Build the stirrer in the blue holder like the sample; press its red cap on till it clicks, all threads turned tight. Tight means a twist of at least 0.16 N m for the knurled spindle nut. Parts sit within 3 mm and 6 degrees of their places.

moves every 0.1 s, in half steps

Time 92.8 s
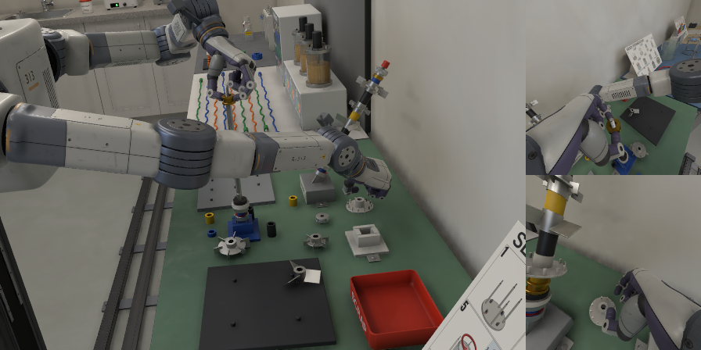C525 R547640511490589544597500523015t517526606i517568607m506544574r490540566l478539560e463577438 L478578496482589458410503544011t518472606i518435607m506455563r489457556l478459551e435566599

L500524500
L500528500
L500538500e492510506
L502552501
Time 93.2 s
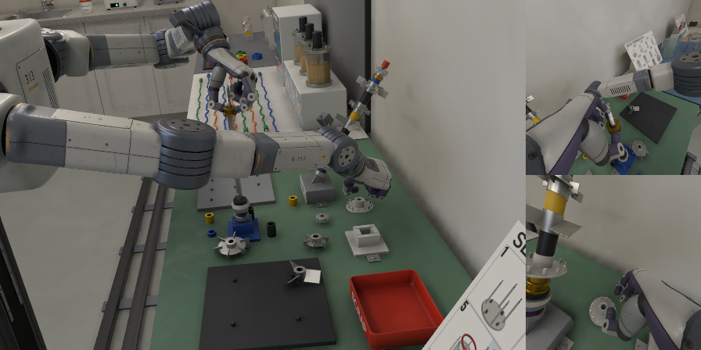C525 R547640511490589544597500523015t517526606i517568607m506544574r490540566l478539560e463577438 L479584496482589458410503544011t518472606i518435607m506455563r489457556l478459551e434569600

L502568501
L500582500
L498588499
L500590500
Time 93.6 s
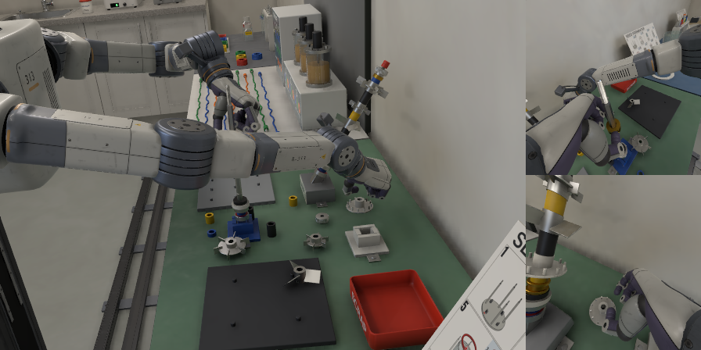C525 R547640511490589544597500523015t517526606i517568607m506544574r490540566l478539560e463577438 L478600496482589458410503544011t518472606i518435607m506455563r489457556l478459551e431576601

L500590500
L500590500
L499590502
L502584501e484530499
